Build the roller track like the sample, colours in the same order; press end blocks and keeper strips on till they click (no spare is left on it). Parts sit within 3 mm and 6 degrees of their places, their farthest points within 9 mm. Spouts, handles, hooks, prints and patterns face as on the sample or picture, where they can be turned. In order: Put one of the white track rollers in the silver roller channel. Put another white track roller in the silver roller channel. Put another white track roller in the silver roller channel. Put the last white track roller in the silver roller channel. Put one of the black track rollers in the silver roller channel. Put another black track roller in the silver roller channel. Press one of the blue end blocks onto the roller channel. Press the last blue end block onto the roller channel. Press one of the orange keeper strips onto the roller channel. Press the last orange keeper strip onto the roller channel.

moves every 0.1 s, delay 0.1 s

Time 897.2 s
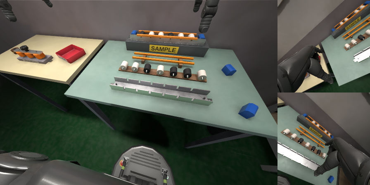C555 R530517312500600500523500597072t515488623i515606624m506543574r490540566l479539560e593498260 L424515332502600500477500403072t515512623i515394624m506456574r490460566l478461560e376506256

L468509500499501495500e487520493
L464514500499501494500e485527494
L462519501499502492500e484532496
L462526503499504491500e484538498
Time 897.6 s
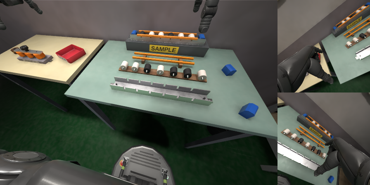C555 R530517312500600500523500597072t515488623i515606624m506543574r490540566l479539560e593498261 L411520332510599498476501403072t515512623i515394624m506456574r490460566l478461560e371514253

L464532505499507491500e486542502
L471539508499510490500e489544508
L480544511499512490500e492548511
L491548515499515490500e497548519
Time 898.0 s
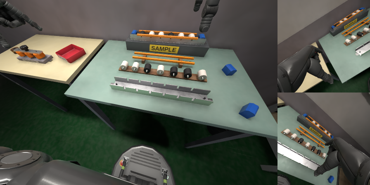C555 R530517312500600500523500597072t515488623i515606624m506543574r490540566l479539560e594498260 L398534335524597495466503406072t515512623i515394624m506456574r490460566l478461560e365531253

Re498499500 L504549519500518491500e503547526
L517550523501521491500e509545533
L532545526503524492500e515541539
L545543528504526494500e521535544
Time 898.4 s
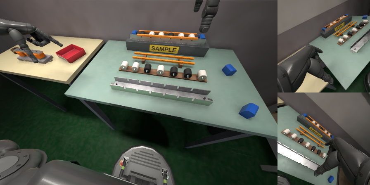C555 R531517312500600500523500597072t515488623i515606624m506543574r490540566l479539560e594498260 L403557345535592486440511421072t515512623i515394624m506456574r490460566l478461560e368555268

L555532527506527496500e526525546
L562524525508528497500e530517547
L566516522509529499500e534509547
L567508518510528501500e536500544
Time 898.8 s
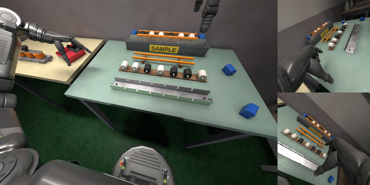C555 R531517312500600500523500597072t515488623i515606624m506543574r490540566l479539560e594498260 L423568354534592482417520448072t515512623i515394624m506456574r490460566l478461560e376562282

L567502514511527502500e537493541
L563498510511525503500e536488536
L559495507511523505500e536484532
L552491505511521505500e534481527
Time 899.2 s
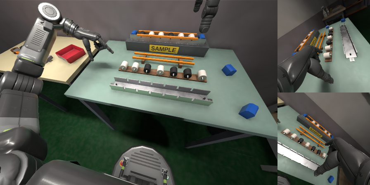C555 R530517312500600500523500597072t515488623i515606624m506543574r490540566l479539560e593498260 L449569360524596484403522486072t515512623i515394624m506456574r490460566l478461560e391560299

L546490503511519505500e531480522
L538491501509516505500e527482517
L530491499508512505500e522484513
L523492499507510504500e518487509
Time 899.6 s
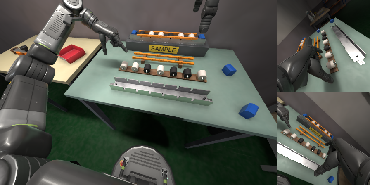C555 R530517312500600500523500597072t515488623i515606624m506543574r490540566l479539560e593498260 L466566362513599493402514513072t515512623i515394624m506456574r490460566l478461560e403552308

L516494499505507503500e513490506
L510496499e508494504
L505498498501501500500
L501498499
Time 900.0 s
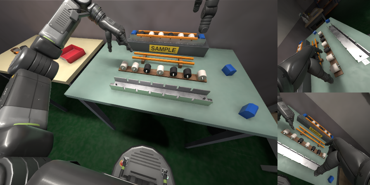C555 R530517312500600500523500597072t515488623i515606624m506543574r490540566l479539560e593498260 L472564362509600497403510522072t515512623i515394624m506456574r490460566l478461560e409547311

hold
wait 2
L501499498
hold
R500500498500500501500
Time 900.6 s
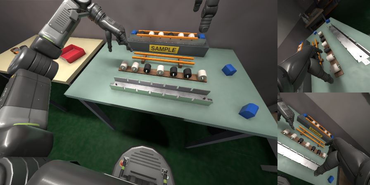C555 R530517312500600500523500597072t515488623i515606624m506543574r490540566l479539560e593498260 L472564362510599498403510522072t515512623i515394624m506456574r490460566l478461560e409547311

R498501498499500502500
R495503498498499505500
R492505497496498508500e503505503
R489507495494498511500e505506502
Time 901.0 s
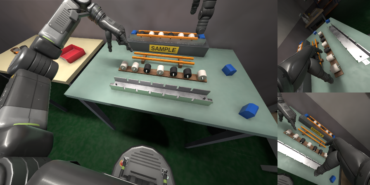C555 R528519311494600497522505598072t515488623i515606624m506543574r490540566l479539560e594499261 L472564362510599498403510522072t515512623i515394624m506456574r490460566l478461560e409548311

R485508494493498514500e505507502
R481508492491498517500e506509503
R479507491490498519500e506510504
R476505488488499522500e508511504
